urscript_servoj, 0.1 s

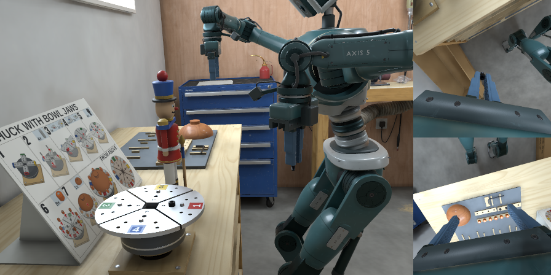R joints 116 33 -90 103 -65 98 -108, 402 -108 283, 0 0 -100, 0 100 0, 110. L joints 76 128 -72 134 101 -88 149, 182 465 158, 1 0 -100, -62 -78 0, 11. Torso joints 406. Base. Camera 262 1182 403, 14 -96 -26, -99 -12 -6
servoj([2.0219, 0.5844, -1.5730, 1.8048, -1.1429, 1.7185, -1.8862]) # right
rq_move(0) # right
servoj([1.3277, 2.2328, -1.2652, 2.3430, 1.7592, -1.5399, 2.6021]) # left
rq_move(229) # left
set_torso([0.406])
set_base([0.000, 0.000, 0.0000])

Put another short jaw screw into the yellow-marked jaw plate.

servoj([2.0214, 0.5841, -1.5737, 1.8044, -1.1440, 1.7182, -1.8867]) # right
servoj([1.3457, 2.3102, -1.2863, 2.2553, 1.7590, -1.5658, 2.5589]) # left
rq_move(254) # left
